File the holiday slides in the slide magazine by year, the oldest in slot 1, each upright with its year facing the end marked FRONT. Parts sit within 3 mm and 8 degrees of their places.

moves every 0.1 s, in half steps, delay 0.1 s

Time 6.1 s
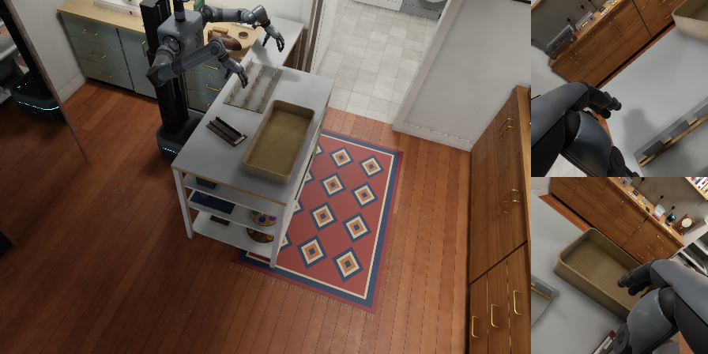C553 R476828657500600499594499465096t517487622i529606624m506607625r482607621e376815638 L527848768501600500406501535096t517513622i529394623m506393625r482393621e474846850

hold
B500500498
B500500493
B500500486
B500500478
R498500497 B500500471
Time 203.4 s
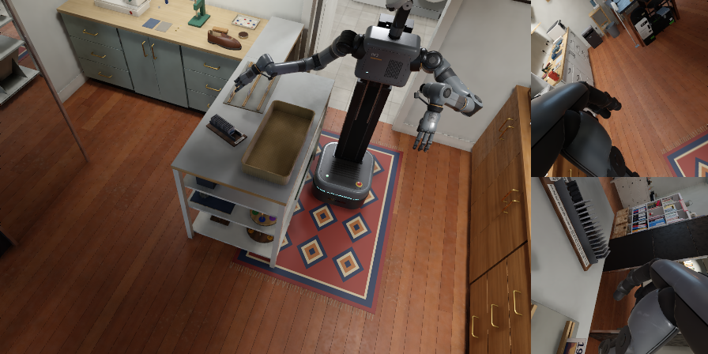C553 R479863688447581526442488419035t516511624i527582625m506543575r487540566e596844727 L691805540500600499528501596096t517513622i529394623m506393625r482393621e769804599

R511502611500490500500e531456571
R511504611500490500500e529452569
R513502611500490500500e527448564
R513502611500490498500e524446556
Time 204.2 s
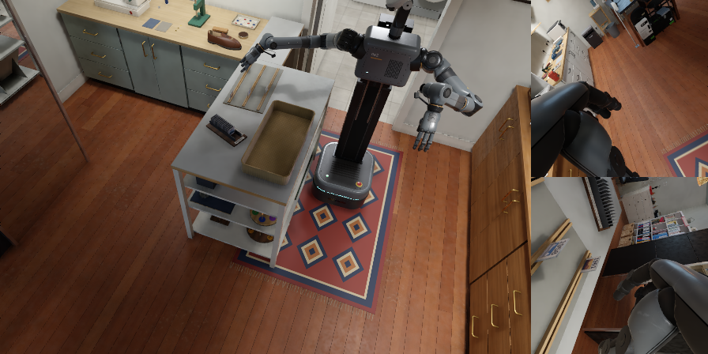C553 R484863736444581519455489411035t516511624i527582625m506543575r487540566e608824752 L691805540500600499528501596096t517513622i529394623m506393625r482393621e769804599

R513518607500488498500e490492503
R510530601502490500500
R510550594
R510560573
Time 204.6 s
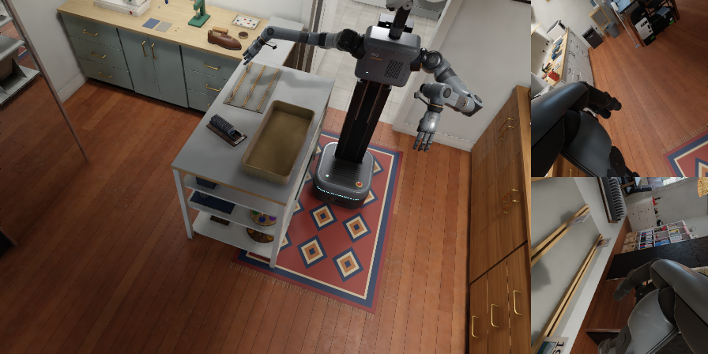C553 R486868758443581515461489408035t516511624i527582625m506543575r487540566e606824753 L691805540500600499528501596096t517513622i529394623m506393625r482393621e769804599

R507556550
R503540528
R501518512
R500506504500500500500
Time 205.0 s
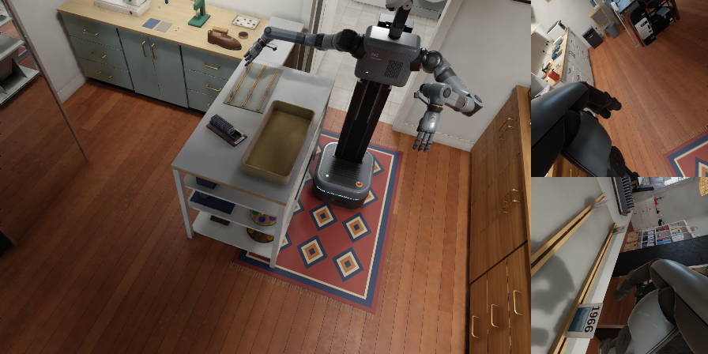C553 R487878768443581515461489408035t516511624i527582625m506543575r487540566e601825750 L691805540500600499528501596096t517513622i529394623m506393625r482393621e769804599

hold
R500502500
R500508500
R500524502
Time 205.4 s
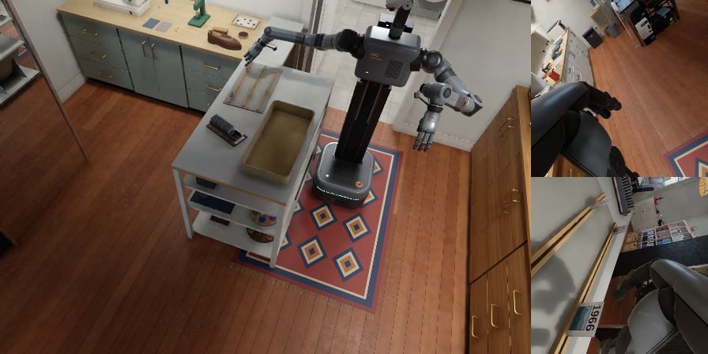C553 R487878768443581514462489408035t516511624i527582625m506543575r487540566e600825750 L691805540500600499528501596096t517513622i529394623m506393625r482393621e769804599

R500532500
R498532500
R500526500
R500514500
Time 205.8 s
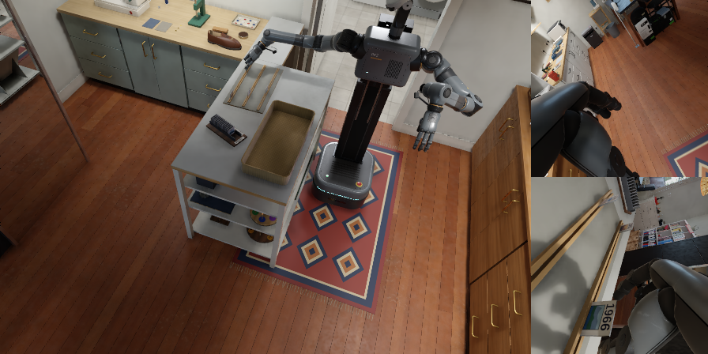C553 R487884768443581514461489408035t516511624i527582625m506543575r487540566e599826748 L691805540500600499528501596096t517513622i529394623m506393625r482393621e769804599

hold
hold
hold
Rt501505500i500495500
hold
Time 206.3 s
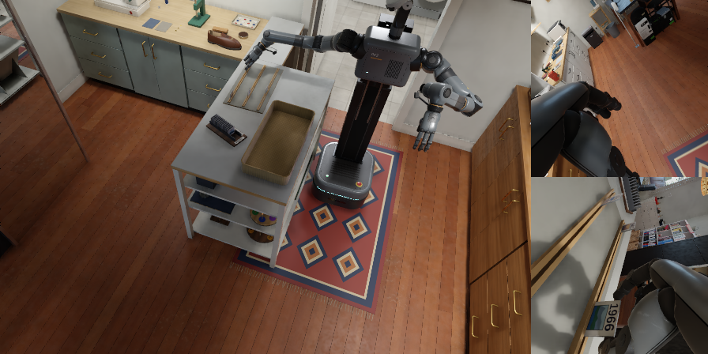C553 R487885768443581514461489408035t516511624i527582625m506543575r487540566e598826748 L691805540500600499528501596096t517513622i529394623m506393625r482393621e769804599

Rt500504500i499495500
Rt500499500i500499500
Rt500502500i500497500m500500498r500500499
Rm500500497r500500498
R500492500t501504500i500497500r500500497
R498476500i500496500m500500497
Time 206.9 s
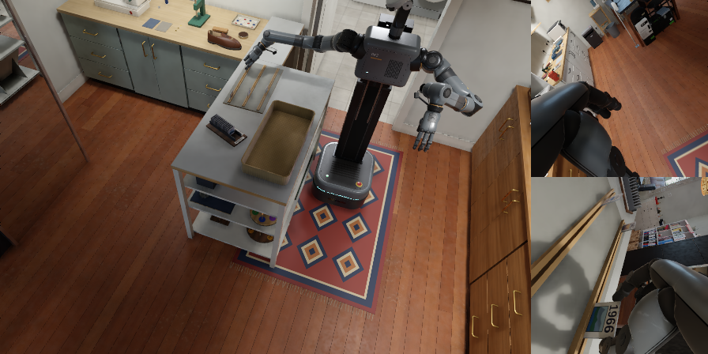C553 R487885768443581514461489408030t517514624i526577625m506543573r487540566e598826748 L691805540500600499528501596096t517513622i529394623m506393625r482393621e769804599

R490456501r500501498
R476438500i500496499
R468436481t500504499m500500499
R470452445502504500500
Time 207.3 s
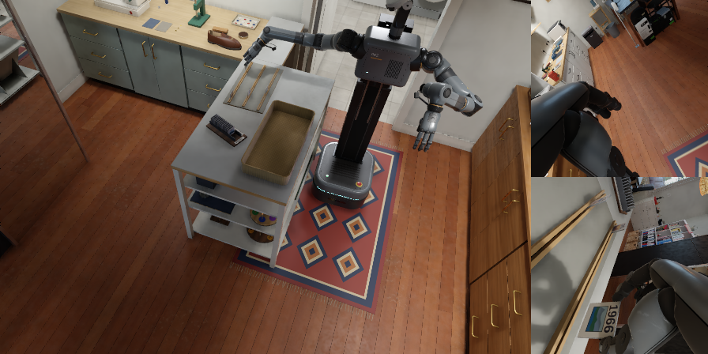C553 R485875768443581515461489408029t517514624i526577625m506543571r487541563e598823750 L691805540500600499528501596096t517513622i529394623m506393625r482393621e769804599

R479470414502508500500
R489486397502508500500e529506507
R493496390502508500500e522508504
R493500388502508498500e512514495
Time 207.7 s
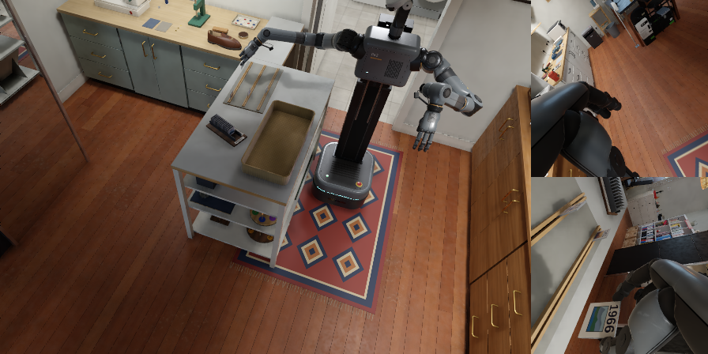C553 R480868752445581518457491410029t517514623i526577625m506543570r487541563e602823751 L691805540500600499528501596096t517513622i529394623m506393625r482393621e769803599

R493502390502510498500
R493500388502508500500
R493500388502508500500
R495500390502508500500
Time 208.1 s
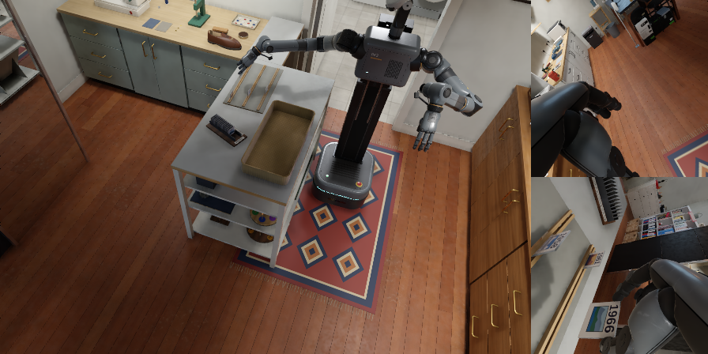C553 R479867728447581523452493413029t517514623i526577625m506543570r487541563e602828748 L691805540500600499528501596096t517513622i529394623m506393625r482393621e769804599

R495500390502508498500
R493500390502510498500e472542443
R491500390502510500500e469542437
R493500390504508500500e467534435
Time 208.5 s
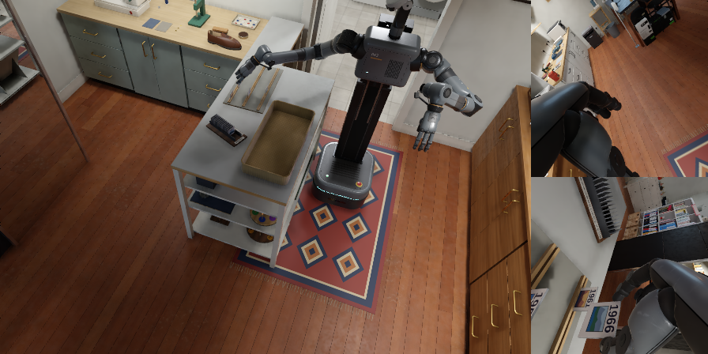C553 R478866705449582528446495416029t516514623i526577625m506543570r487541563e598836739 L691805540500600499528501596096t517513622i529394623m506393625r482393621e769804599

R493500390504508500500
R493498390502508500500
R495500390502508498500
R495500390502508498500
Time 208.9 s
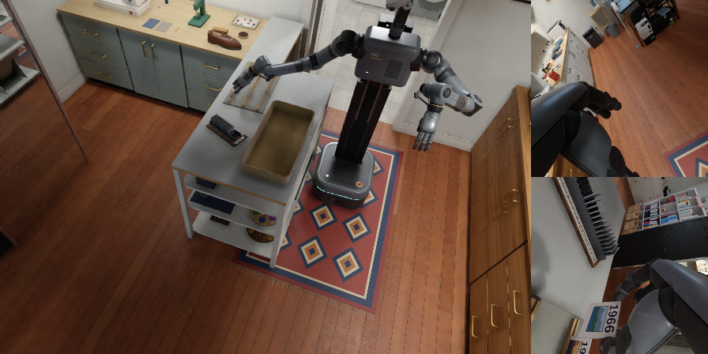C553 R476866681452581532441497420029t516514623i526577625m506543570r487541563e591843724 L691805540500600499528501596096t517513622i529394623m506393625r482393621e769804599

R493500390504508500500
R493498390504508500500
R495498390502508500500
R495500390502508498500
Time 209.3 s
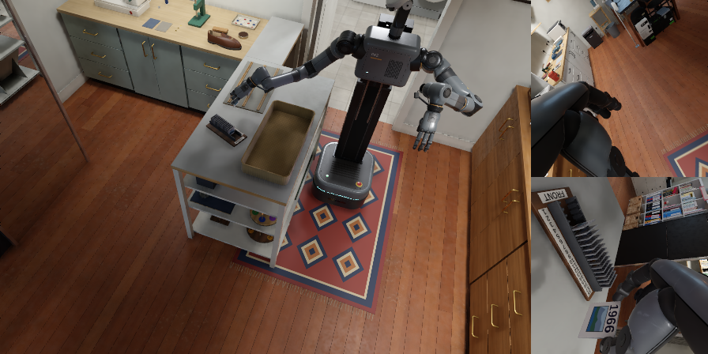C553 R475865658455581537435499424029t516514623i526577625m506543570r487541563e583845707 L691805540500600499528501596096t517513622i529394623m506393625r482393621e769804599

R493500390502508498500
R493498390502508500500
R495502396502508500500
R494504406502508500500
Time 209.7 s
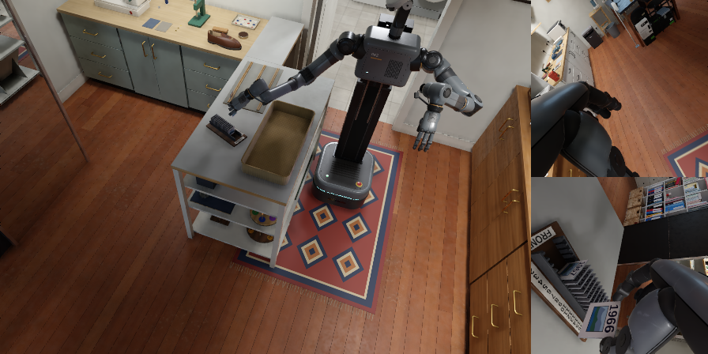C553 R473865634459581541431501428029t516514623i526577625m506543570r487541563e576842688 L691805540500600499528501596096t517513622i529394623m506393625r482393621e769804599

R496514426502506500500
R499528450500502500500
R499530472
hold
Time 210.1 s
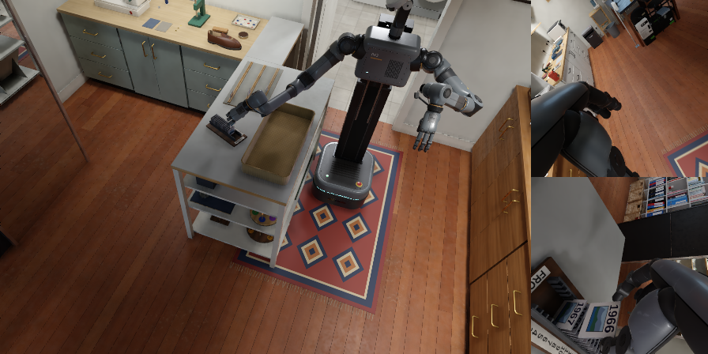C553 R473867618461581545427503431029t516514623i526577625m506543570r487541563e573838673 L691805540500600499528501596096t517513622i529394623m506393625r482393621e769804599

R500504498
hold
hold
R500516502
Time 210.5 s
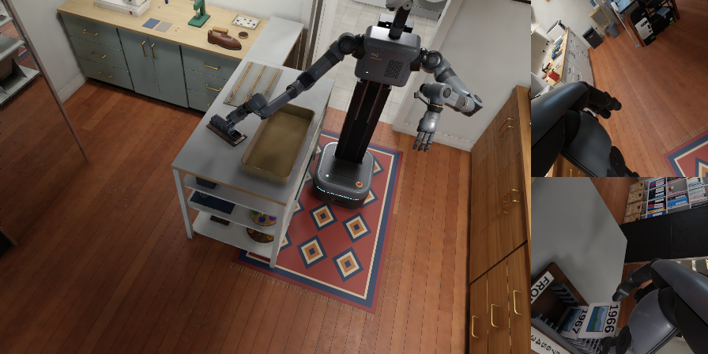C553 R472869616461581544428502431029t516514623i526577625m506543570r487541563e573837672 L691805540500600499528501596096t517513622i529394623m506393625r482393621e769804599

R500530502498502500500
R500534502
R498530500
R500524500
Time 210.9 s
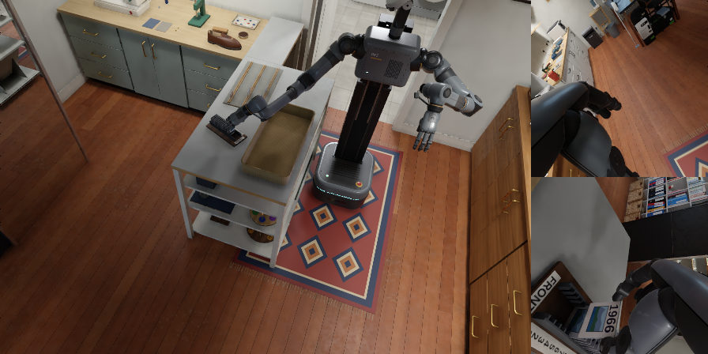C553 R472874616461581544427502432029t516514623i526577625m506543570r487541563e574838672 L691805540500600499528501596096t517513622i529394623m506393625r482393621e769804599

R500518500
R500512500498500502500
R500506498496500504500
R502506500493500507500
